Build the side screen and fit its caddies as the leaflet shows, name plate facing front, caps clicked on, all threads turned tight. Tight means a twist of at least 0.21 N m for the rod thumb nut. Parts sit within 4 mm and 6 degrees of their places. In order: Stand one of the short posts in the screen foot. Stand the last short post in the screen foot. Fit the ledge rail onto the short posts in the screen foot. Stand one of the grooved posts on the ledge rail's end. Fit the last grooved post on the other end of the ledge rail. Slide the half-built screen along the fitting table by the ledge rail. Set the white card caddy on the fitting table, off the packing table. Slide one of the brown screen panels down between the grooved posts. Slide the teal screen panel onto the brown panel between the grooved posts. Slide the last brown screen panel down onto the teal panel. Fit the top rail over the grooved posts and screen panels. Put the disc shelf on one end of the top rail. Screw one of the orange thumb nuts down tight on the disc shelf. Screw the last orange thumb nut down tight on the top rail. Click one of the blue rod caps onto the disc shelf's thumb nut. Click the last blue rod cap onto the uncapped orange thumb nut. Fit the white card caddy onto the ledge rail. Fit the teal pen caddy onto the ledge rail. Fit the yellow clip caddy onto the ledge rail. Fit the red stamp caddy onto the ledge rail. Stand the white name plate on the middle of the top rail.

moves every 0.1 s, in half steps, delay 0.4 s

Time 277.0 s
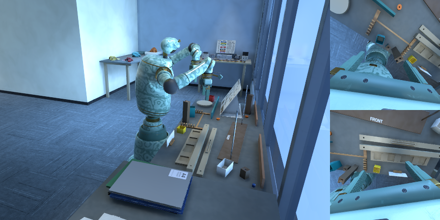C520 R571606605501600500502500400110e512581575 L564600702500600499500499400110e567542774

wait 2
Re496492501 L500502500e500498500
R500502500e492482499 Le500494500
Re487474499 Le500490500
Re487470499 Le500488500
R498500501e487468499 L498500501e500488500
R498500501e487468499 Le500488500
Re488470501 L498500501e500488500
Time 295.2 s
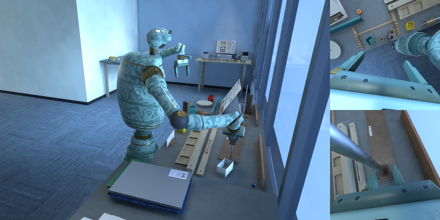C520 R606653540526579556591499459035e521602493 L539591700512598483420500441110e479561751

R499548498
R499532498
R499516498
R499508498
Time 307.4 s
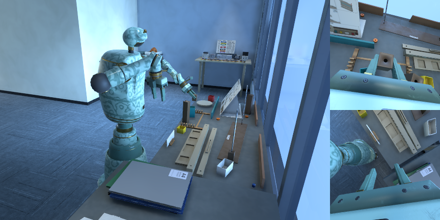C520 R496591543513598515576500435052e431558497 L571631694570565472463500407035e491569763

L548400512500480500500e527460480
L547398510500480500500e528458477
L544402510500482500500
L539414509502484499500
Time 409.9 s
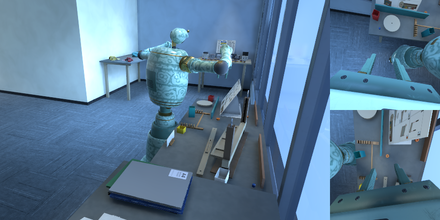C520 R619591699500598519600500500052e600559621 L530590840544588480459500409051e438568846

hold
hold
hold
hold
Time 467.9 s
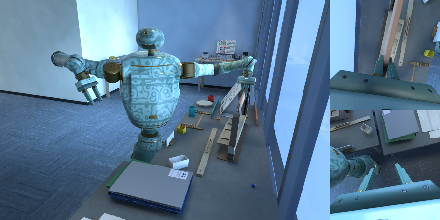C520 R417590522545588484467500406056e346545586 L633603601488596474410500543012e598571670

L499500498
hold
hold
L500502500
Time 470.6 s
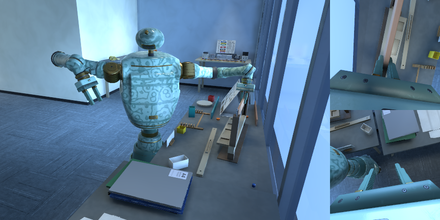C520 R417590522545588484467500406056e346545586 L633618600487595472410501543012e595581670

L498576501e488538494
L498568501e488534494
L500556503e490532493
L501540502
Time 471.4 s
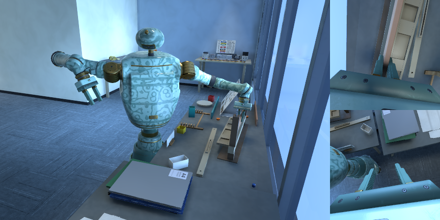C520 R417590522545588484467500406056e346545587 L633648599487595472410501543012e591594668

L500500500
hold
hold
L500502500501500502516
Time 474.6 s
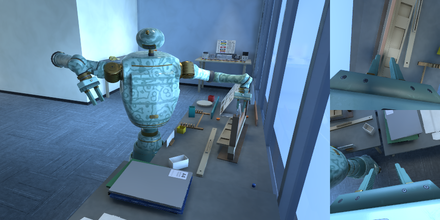C520 R422590525546588488473501404056e348545586 L635633620489595472407500538028e588586686

B442503567
B449503558
B460503546
B474502530
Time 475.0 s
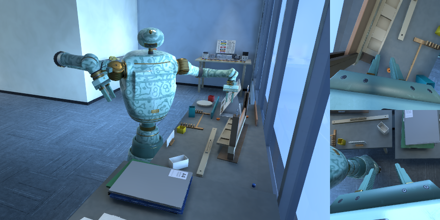C520 R436590541548588496492500400056e352545585 L626633675495595470402501519028e568586730

B488501514
hold
hold
hold
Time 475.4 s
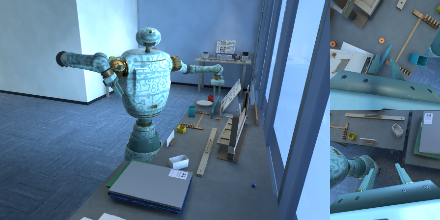C520 R444590554548588503506500400056e354545585 L614633713499595469400501505028e549587759

hold
hold
hold
L503502510503502500503
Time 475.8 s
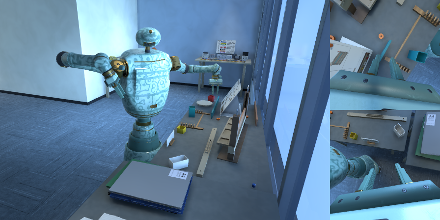C520 R445590553548588503507500400056e354545585 L613633713499595469400501504028e548587760

L506504525504504499506
L514506547509508499500
L523510565513512498500e506498498
L531512586518518497500e511502495
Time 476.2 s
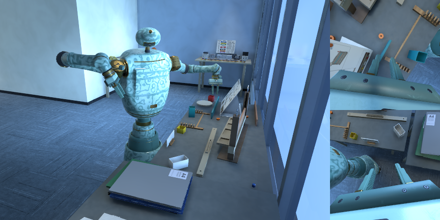C520 R444590553548588503507500400056e354545585 L613633714499595469400501505028e548586760

L533514600520520497504e512502493
L536516607522520496500e516504491
L535516606524520495500e517506490
L531512594521518495500e520504490
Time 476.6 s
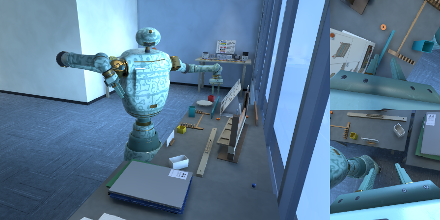C520 R444590553548588503507500400056e354545585 L617635725498597477401501512034e549586760

L526510580518514497500e517504490
L519506556513510498500
L512504536509508499500
L506502518
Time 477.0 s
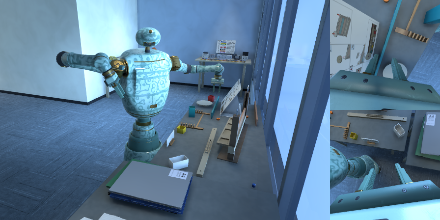C520 R444590553548588503507500400056e354545585 L625639749499600493404501528038e553587757

hold
hold
hold
L500510500
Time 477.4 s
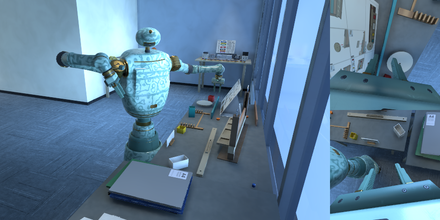C520 R444590553548588503507500400056e354545585 L628640757499600499406500533038e556587756

L502524499
L500544497499500498500
L500560497e497530490
L500572497499500498500e501538484
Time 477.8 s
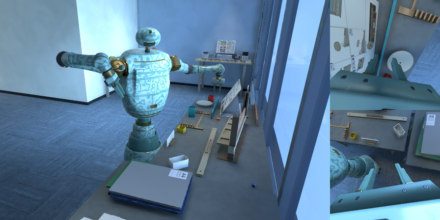C520 R444590553548588503507500400056e354545585 L628640757500600500406500533038e556587756

L502578496499500498500e504536482
L500576497499500498500e504532482
L500570497499500498500e504528482
L499560498e504528482
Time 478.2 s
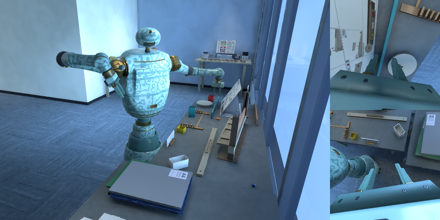C520 R444590553548588503507500400056e354545585 L628651757500600499406500533038e556590755

L500552500
L500546500
L500538500
L500528500
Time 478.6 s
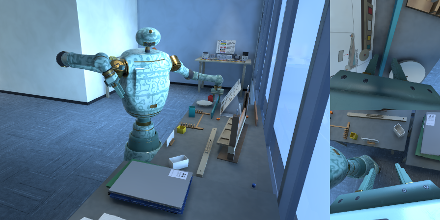C520 R444590553548588503507500400056e354545585 L628668756500600498406501533038e557599750

L500516500
L500506500
hold
hold
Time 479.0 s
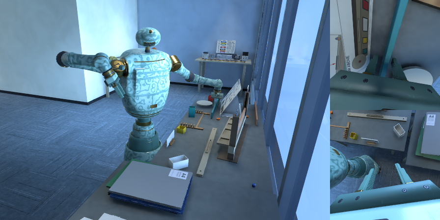C520 R444590553548588503507500400056e354545585 L628677756501600498406501533038e559602746

L500500500500500500462
hold
hold
hold
hold
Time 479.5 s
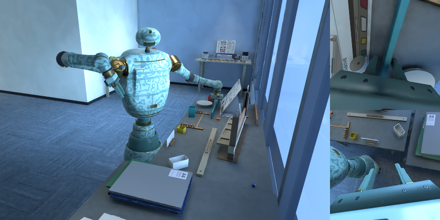C520 R444590553548588503507500400056e354545585 L628677756501600498406501533038e559603746

hold
L500492500
L500482500
L499466498
L500452493
L500438480
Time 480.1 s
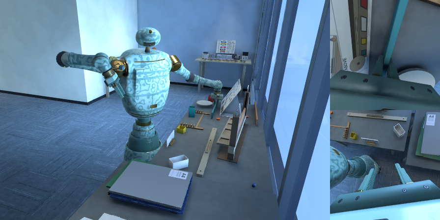C520 R444590553548588503507500400056e354545585 L629678756501600498406501533012e559603746

L501430464500502500500
L500428446e492478516
L500430428
L499432417498502501500
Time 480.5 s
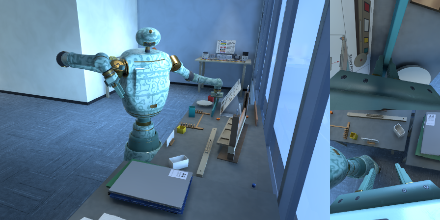C520 R444590553548588503507500400056e354545585 L628670755501600498406502533012e557599750

L498432410
L499430407500504500500e524468499
L499430407e532466494
L500432408e537460490
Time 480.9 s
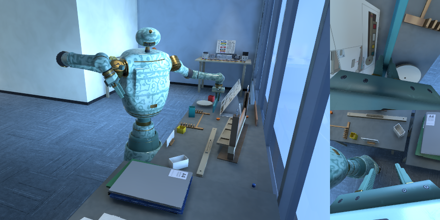C520 R444590553548588503507500400056e354545585 L628655742502600499406502534012e556593753

L499432407500502503500e544460483
L499430407500504503500
L501430407
L501430407500502500500
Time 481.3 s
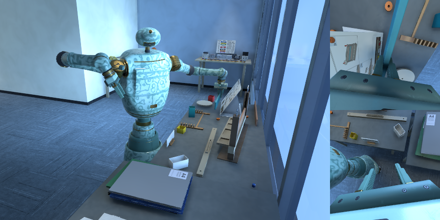C520 R444590553548588503507500400056e354545585 L628640723502600499407502536012e562585753

L499430407500502500500
L499430407
L500430408500504500500
L500430408
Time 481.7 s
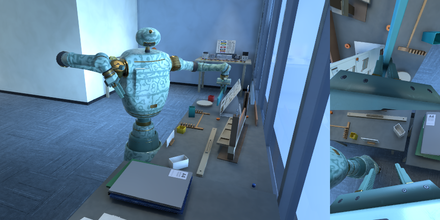C520 R444590553548588503507500400056e354545585 L628626704500600499407501537012e572576747

L498430410
L498430410500502500500
L498430410500504500500
L498432410
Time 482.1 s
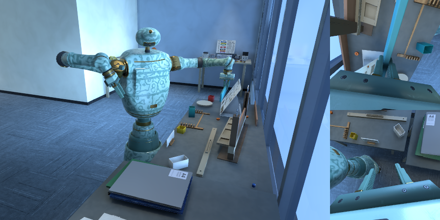C520 R444590553548588503507500400056e354545585 L628611685501600500408500539012e582567737

L499434411e526450427
L499440421500502500500e519452431
L498448437e512456442
L498464457499502498500
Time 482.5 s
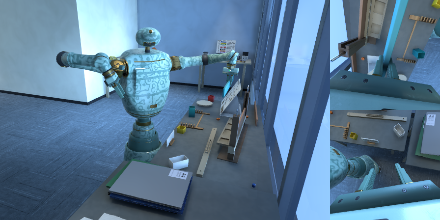C520 R444590553548588503507500400056e354545585 L628596666500600500409500541012e591558722

L500476473
L499490488
L499496496
L500498500
